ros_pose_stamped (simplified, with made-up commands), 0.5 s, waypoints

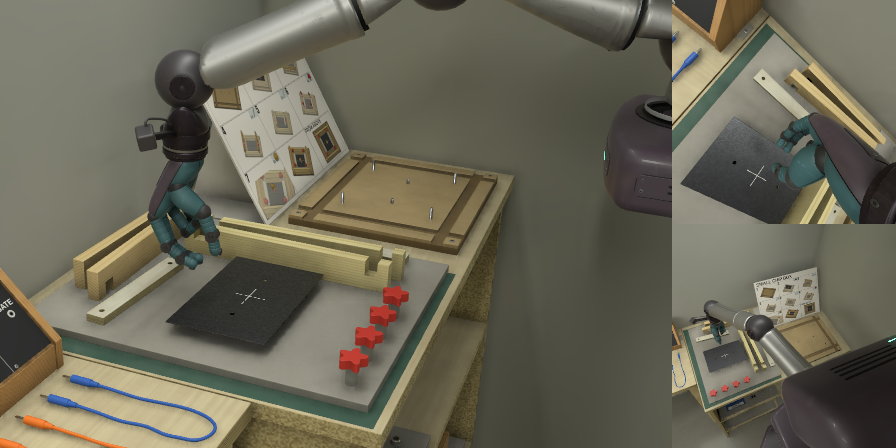R 654 244 85, -58 0 -81, 81 0 -58, 24, tips 15 27 124, 23 66 125, 6 66 125, -10 41 66, -21 39 60. Base. Camera 134 1230 630, 29 -87 -41, -94 -34 4
pose: {position: {x: 0.6543, y: 0.2441, z: 0.0852}, orientation: {x: -0.674, y: -0.673, z: 0.217, w: 0.214}}
gripper: {position: 0.0236}
thumb: {thumb_x: 0.0146, thumb_y: 0.0275, thumb_z: 0.1240}
index: {index_x: 0.0233, index_y: 0.0663, index_z: 0.1250}
middle: {middle_x: 0.0065, middle_y: 0.0658, middle_z: 0.1250}
ring: {ring_x: -0.0097, ring_y: 0.0405, ring_z: 0.0658}
little: {little_x: -0.0214, little_y: 0.0391, little_z: 0.0598}
base: {forward: 0.0000, left: 0.0000, turn_left: 0.000}

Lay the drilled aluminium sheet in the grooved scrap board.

pose: {position: {x: 0.6526, y: 0.2395, z: 0.0367}, orientation: {x: -0.677, y: -0.670, z: 0.215, w: 0.213}}
gripper: {position: 0.0238}
thumb: {thumb_x: 0.0146, thumb_y: 0.0273, thumb_z: 0.1237}
index: {index_x: 0.0233, index_y: 0.0665, index_z: 0.1250}
middle: {middle_x: 0.0065, middle_y: 0.0660, middle_z: 0.1250}
little: {little_x: -0.0216, little_y: 0.0391, little_z: 0.0591}
base: {forward: -0.0001, left: 0.0002, turn_left: 0.000}
